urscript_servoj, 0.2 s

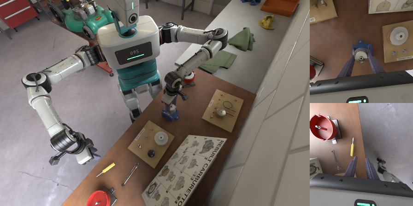R joints 115 46 -121 73 -70 83 -84, 546 -360 141, 0 0 -100, -96 -27 0, 32. L joints 108 32 -107 110 102 -78 107, 412 113 100, 0 0 -100, 55 -84 0, 54. Torso joints 396. Base. Camera 792 -69 864, -50 11 -86, 33 94 -7
servoj([2.0092, 0.8002, -2.1166, 1.2783, -1.2169, 1.4564, -1.4722]) # right
rq_move(192) # right
servoj([1.8773, 0.5653, -1.8721, 1.9139, 1.7726, -1.3605, 1.8662]) # left
rq_move(147) # left
set_torso([0.396])
set_base([0.000, 0.000, 0.0000])

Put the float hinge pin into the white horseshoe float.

servoj([1.9011, 0.5722, -1.8549, 1.9128, 1.7923, -1.3887, 1.8505]) # left
rq_move(136) # left
set_base([0.000, 0.000, 0.0001])
